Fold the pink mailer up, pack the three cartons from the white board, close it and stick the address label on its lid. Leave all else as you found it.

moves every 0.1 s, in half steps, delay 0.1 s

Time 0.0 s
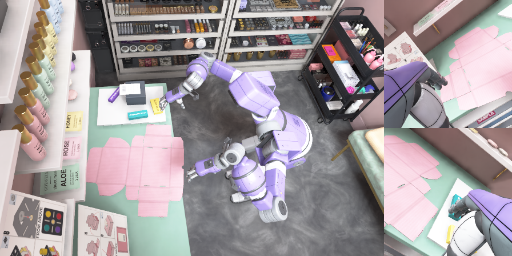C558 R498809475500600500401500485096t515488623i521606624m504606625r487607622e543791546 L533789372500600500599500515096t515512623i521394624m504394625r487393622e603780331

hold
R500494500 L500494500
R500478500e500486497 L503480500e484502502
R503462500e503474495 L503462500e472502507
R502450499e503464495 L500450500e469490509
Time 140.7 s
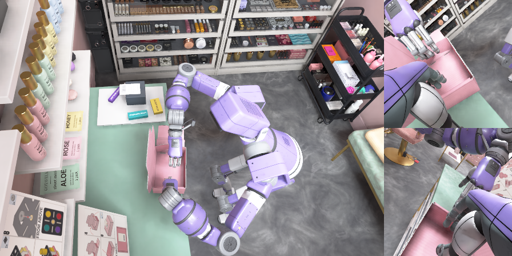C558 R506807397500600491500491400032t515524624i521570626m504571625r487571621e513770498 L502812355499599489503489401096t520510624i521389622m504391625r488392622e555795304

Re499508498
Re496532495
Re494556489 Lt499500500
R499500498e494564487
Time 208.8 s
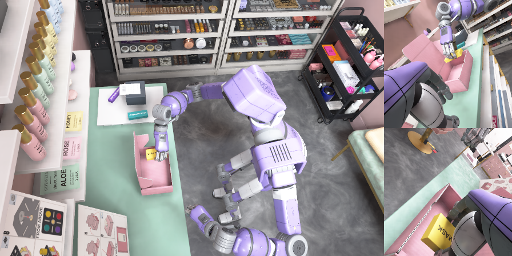C558 R483816408479598495522500403047t515514625i521576626m504576625r488575622e528792490 L528801330484597520560525424030t515475624i521431625m504430625r487430622e617783299

R485564491
R497570500
R501566502
R501548502
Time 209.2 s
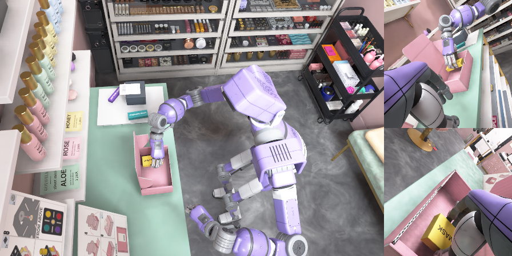C558 R480830406478598495522500403047t515514625i521576626m504576625r488575622e529796485 L528801330484597520560525424030t515475624i521431625m504430625r487430622e617783299

R500530500
R500514500
hold
hold
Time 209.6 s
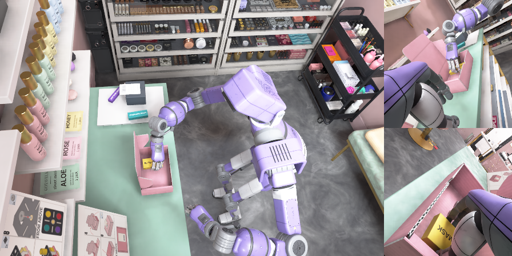C558 R480835406478597495522500403047t515514625i521576626m504576625r488575622e531798485 L528801330484597520560526424030t515475624i521431625m504430625r487430622e617783299

hold
Rt500506499i500497499m500498499r500499500
Rt499500500i500499500m500499500r500499500
Rt500499500i500501500m500501500r500501500
Rt500499500i500502500m500502500r500502500
Rt500499500i500503500m500503500r500503500
Rt500498500i500503500m500503500r500503500
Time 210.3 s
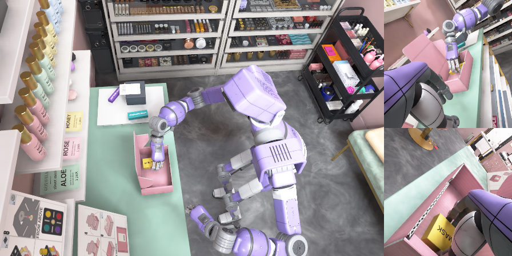C558 R480835406478597495522500402051t515512625i521577626m504577625r488576622e531798485 L528801330484597520560526424030t515475624i521431625m504430625r487430622e617783299

Rt500496500i500504500m500504500r500504500
Rt500499500m500504500r500506500
Rt500501500
hold
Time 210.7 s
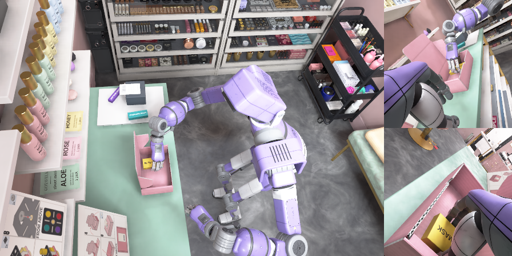C558 R480835406478597495522500402057t515509625i521582626m504581625r487581622e531798485 L528801330484597520560526424030t515475624i521431625m504430625r487430622e617783299

hold
hold
R500482500
R500452500
R500428500
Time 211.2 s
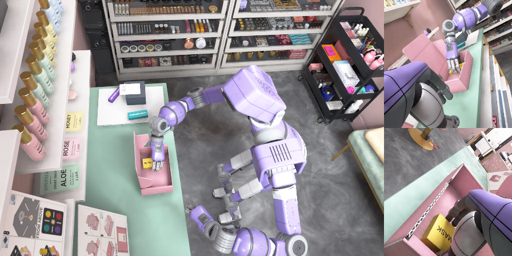C558 R480834406478597495522500402057t515510625i521582626m504582625r487583622e531798485 L528801330484597520560526424030t515475624i521431625m504430625r487430622e617783299

R500416500
R520424509
R556444525
R569462548
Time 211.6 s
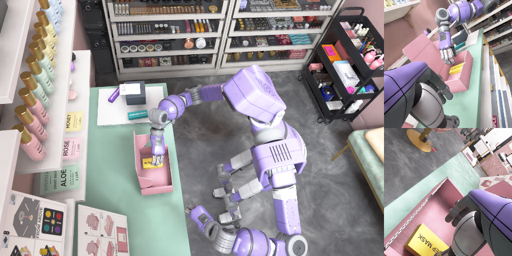C558 R482817407478597495522500402057t515510625i521582625m504582625r487583622e527793487 L528801330484597520560526424030t515475624i521431625m504430625r487430622e617783299

R555474569
R535480582
R519480587
R508482571
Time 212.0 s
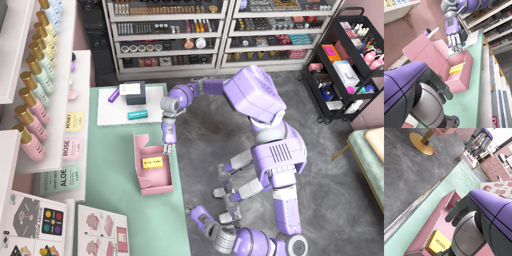C558 R494811421477597495522500402057t515510625i521582626m504583625r487583622e534791502 L528801330484597520560526424030t515475624i521431625m504430625r487430622e617783299

R502490534
R499500506
hold
hold
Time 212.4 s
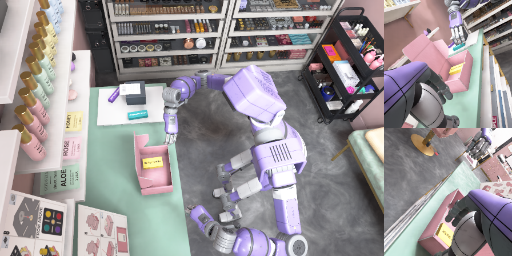C558 R495808430478597495522500402057t515510625i521582626m504583625r487583622e538788509 L528801330484597520560526424030t515475624i521431625m504430625r487430622e617783299

hold
hold
B501497501
B502491503
B503485505
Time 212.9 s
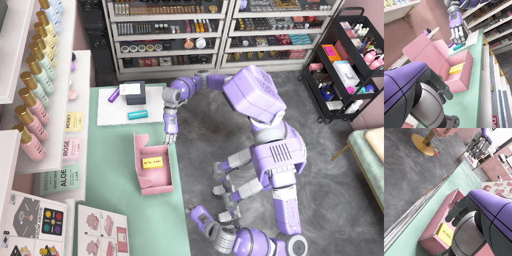C558 R494808430478597495522500403057t515510625i521582625m504583625r487583622e538788509 L528801330484597520560526424030t515476624i521431625m504430625r487430622e617783299

B505480507
R500500503 B506475509
B507471510
B508468511
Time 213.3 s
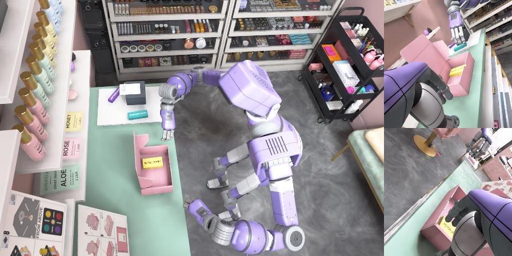C558 R490808436478597495525500403057t515510625i521582626m504583625r487583622e533788515 L526801337484597520562526426030t515475624i521431625m504430625r487430622e616783307

B509466512
B509465512
B509465512
B508467511
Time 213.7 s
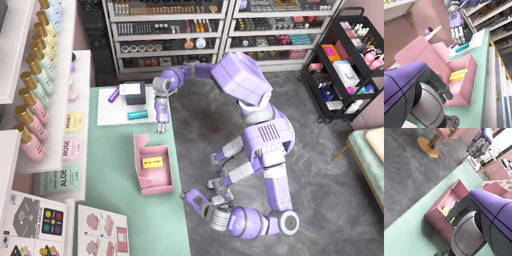C558 R483808446478597494528500404057t515510625i521582625m504583625r487583622e523788526 L522801349483597519564526428030t515475624i521431625m504430625r487430622e613783321

B507469511
B507473510
B506477508
B505481506
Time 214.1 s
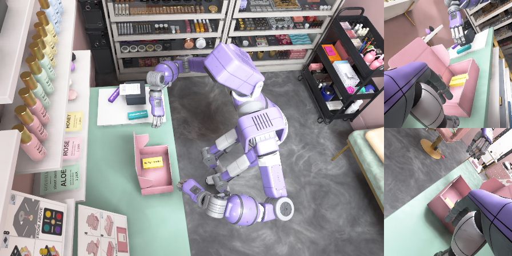C558 R477808455478597493531500405057t515510625i521582625m504583625r487583622e513788536 L519801358482597518567526430030t515475624i521431625m504430625r487430622e611783334

B503487505
B501493503
hold
hold
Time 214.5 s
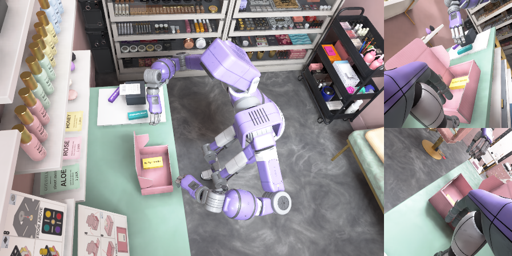C558 R474808458479597493532500405057t515510625i521582626m504583625r487583622e509788541 L517801362482597518568525431030t515475624i521431625m504430625r487430622e609783340

hold
hold
hold
hold
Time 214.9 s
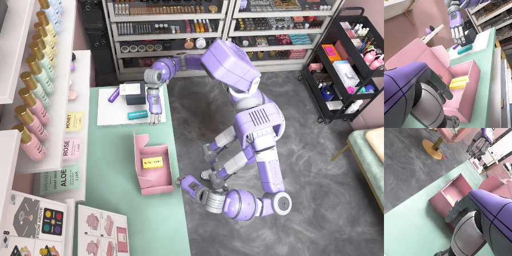C558 R474808458479597493532500405057t515510625i521582625m504583625r487583622e509788541 L517801362482597518567525431030t515475624i521431625m504430625r487430622e609783340

hold
R480498529t500497500i500504500m500503500r500503500
R458498556
R450498568
R450498568
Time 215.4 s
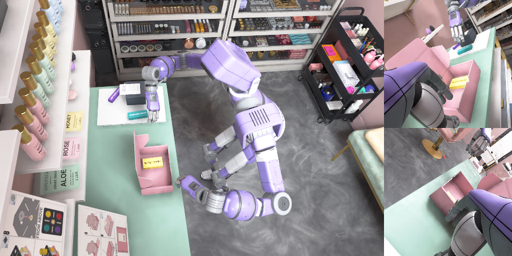C558 R470808463479597493532500405061t515509625i521585626m504585625r487586622e510786544 L517801362482597518567526431030t515475624i521431625m504430625r487430622e609783340

R453498566
R450502563
R449518538
R452532513
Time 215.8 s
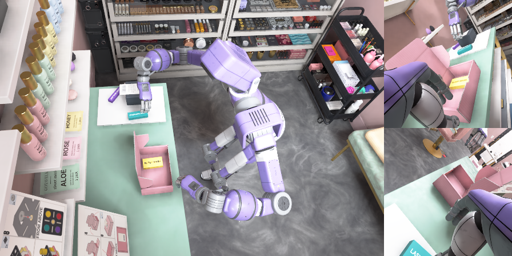C558 R459808478479597492533500405063t515508625i521586626m504585625r487586622e511782548 L517801362482597518567526431030t515475624i521431625m504430625r487430622e609783340

R470526501
hold
R500500500
R500500500
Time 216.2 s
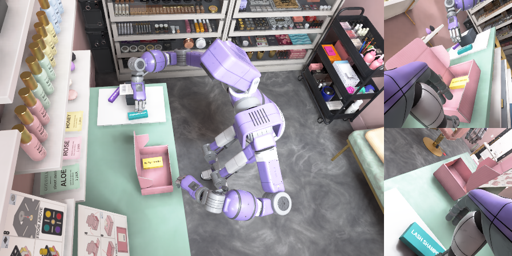C558 R452812480479597493532500405063t515508625i521586626m504585625r487586622e509784545 L517801362482597518568525431030t515475624i521431625m504430625r487430622e609783340

R500506500m500501500r500501500
R500528500
R500550500
R500560500
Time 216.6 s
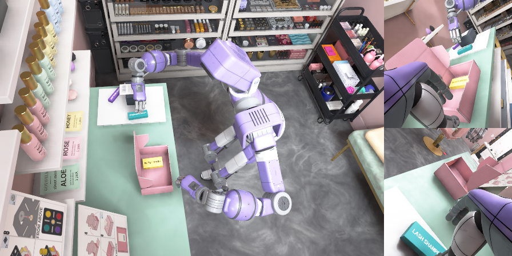C558 R452815480479597493532500405063t515508625i521586626m504586625r487587622e510785545 L517801362482597518568526431030t515476624i521431625m504430625r487430622e609783340

R500560500500498500500
R500552500
R500544500
R500534500
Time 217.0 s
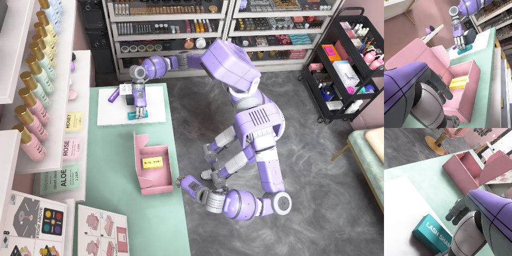C558 R452828480479597492533500406063t515508625i521586626m504586625r487587622e512789544 L517801362482597518568526431030t515475624i521431625m504430625r487430622e609783340

R501528502
R500514500
hold
hold
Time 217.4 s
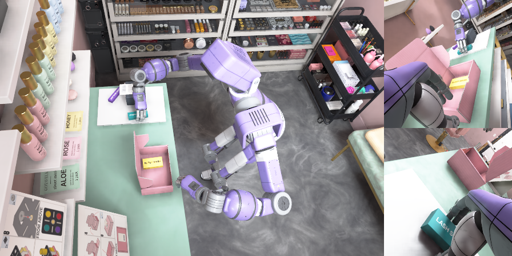C558 R452834480479597493533500406063t515508625i521586626m504586625r487587622e513791543 L517801362482597518568526431030t515475624i521431625m504430625r487430622e609783340

R500500500
Rt500502500i500498500m500497500r500498500
Rt500504500i500496500m500495500r500496500
Ri500495500r500496500
Rt500504500i500495500m500495500r500495500
Rt500504500i500495500m500495500r500495500
